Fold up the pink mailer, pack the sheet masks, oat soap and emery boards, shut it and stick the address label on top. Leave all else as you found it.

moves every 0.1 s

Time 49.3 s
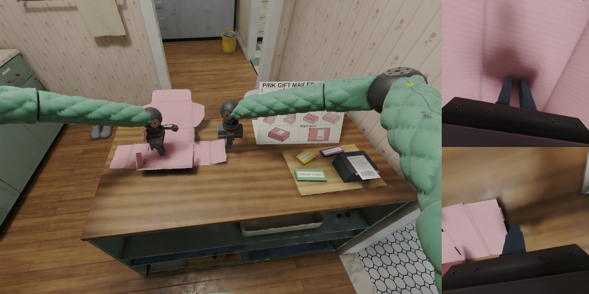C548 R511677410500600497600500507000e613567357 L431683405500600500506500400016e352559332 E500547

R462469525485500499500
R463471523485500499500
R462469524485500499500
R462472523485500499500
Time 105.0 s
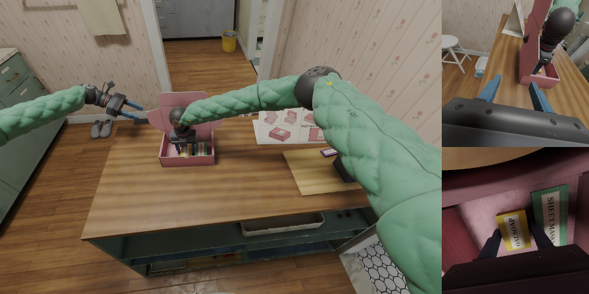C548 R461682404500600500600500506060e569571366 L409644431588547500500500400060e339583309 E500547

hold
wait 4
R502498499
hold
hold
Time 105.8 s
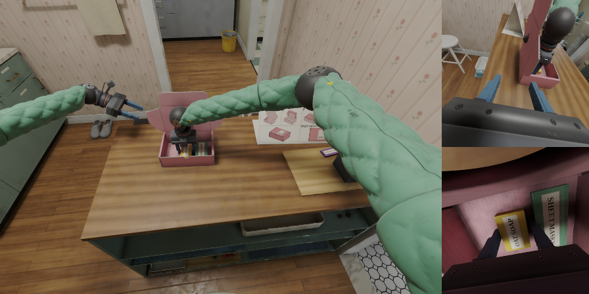C548 R461682404500600500600500506060e570571366 L409644431588547500500500400060e339583309 E500547

hold
R501471499
R503445498
R512433499501503500500
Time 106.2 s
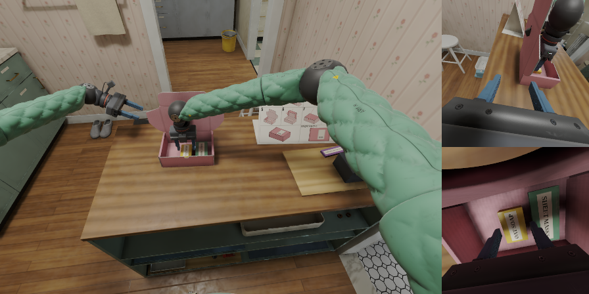C548 R462672404500600500600500506060e573565366 L409644431588547500500500400060e339583309 E500547

R524443497500505500500
R544463498500509500500
R560483497500513500495e548489493
R568496497499515500500e551494490
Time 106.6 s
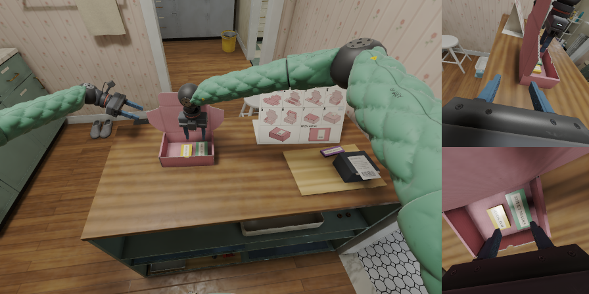C548 R478655404500600501600500494060e590553365 L409644431588547500500500400060e339583310 E500547

R568499496499515500500
R569498496500515499500
R567500495500514499500
R568498497500514500500
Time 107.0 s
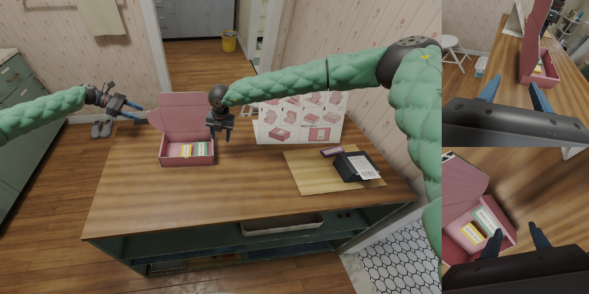C548 R505656402501600501596500473055e613551358 L409644431588547500500500400060e338584309 E500547

R568499498500515500500e547500479
R570500499499515500500e545499477 Le509504510
R567499500499514500500e542500476
R569500501500515500500e542503474
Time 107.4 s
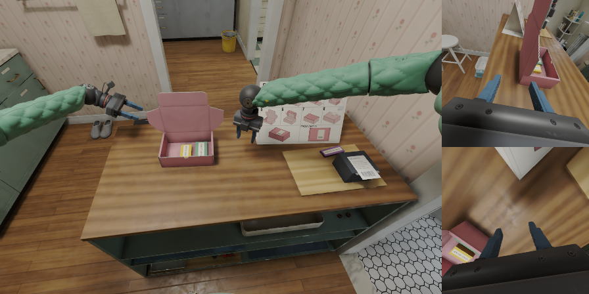C548 R533656403500600500589500454055e635548347 L408644431588547500500500400060e338583310 E500547

R567499501500515500500e538502474 Le509506508
R569499500500515499500e536500473
R567501500500514499500e532504474
R567498501500514500500e533503471
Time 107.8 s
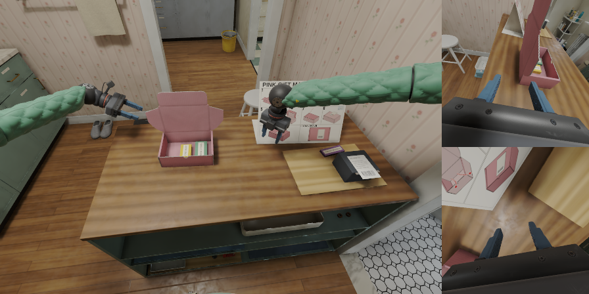C548 R559656404501600500577500436055e652548334 L408644431588547500500500400060e338584310 E500547

R570500501500515500500e530504471
R569501500500515500500e528505472 Le508507509
R568500501500515500500e525506473
R567497502500514500500e521502474
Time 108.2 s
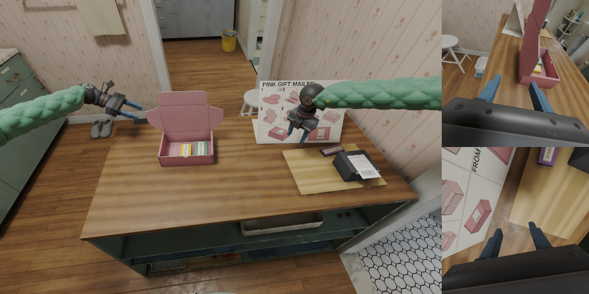C548 R587657405500600500562500421055e667549319 L408644432588547500500500400060e338584310 E500547

R568501500500514499500e519504476
R567501500500514499500e517506477
R565497502500514500500e514502480
R561500500500514500500
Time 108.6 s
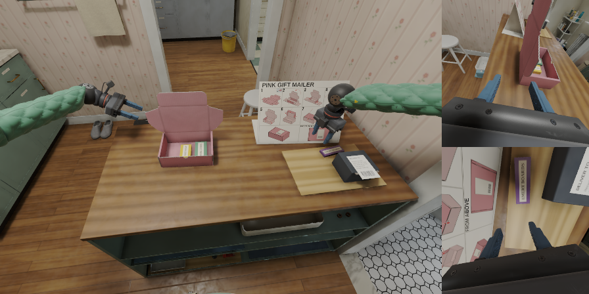C548 R614657406500600500545500411055e676549307 L408644432588547500500500400060e337584310 E500547

R557500500500513500500
R543499500500509500500
R531499500500506499500
R515498500500503499500
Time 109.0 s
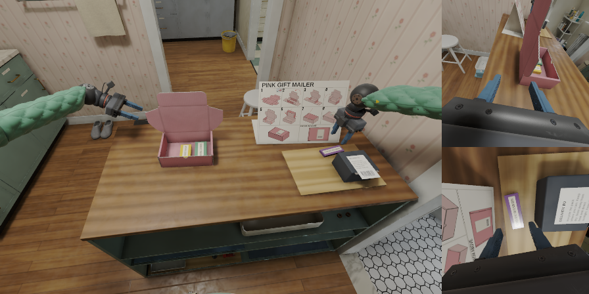C548 R633657407500600499531499405055e680550300 L408644432588547500500500400060e337584310 E500547

R505498499
R500498499
hold
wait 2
R499498499
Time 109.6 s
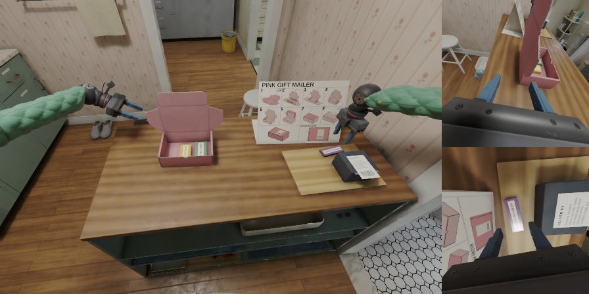C548 R635657407500600499530499405055e681550299 L408644432588547500500500400060e337584310 E500547

R498498499
hold
hold
hold
R499517500501501500500e491506516
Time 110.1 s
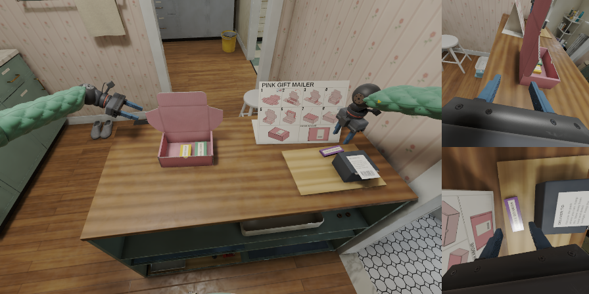C548 R635657407500600499530499405055e681550299 L408644432588547500500500400060e337584310 E500547

R499536500e488513520
R500547500e486519523
R500545499e487521520
R500535499e488518518
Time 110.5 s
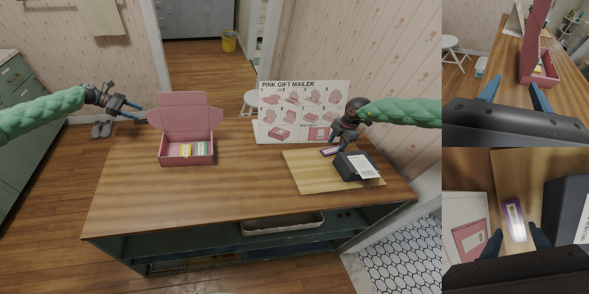C548 R635674407500600500530499404055e678555305 L408643432588547500500500400060e337584310 E500547

R500521498e491510512
R500509498501500500500
hold
R499499499
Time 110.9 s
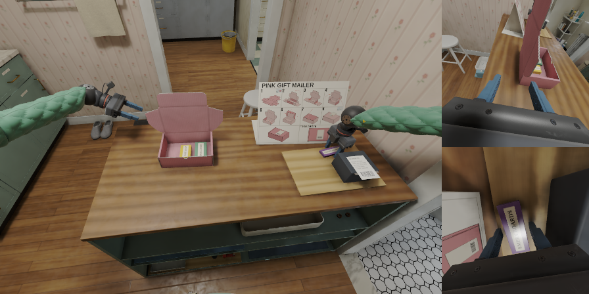C548 R635681407500600500530500404055e676559306 L408645432588547500500500400060e337584310 E500547

R500498499500500500460
R500498500500500500460
R500499499500500500460
R499499499500500500490
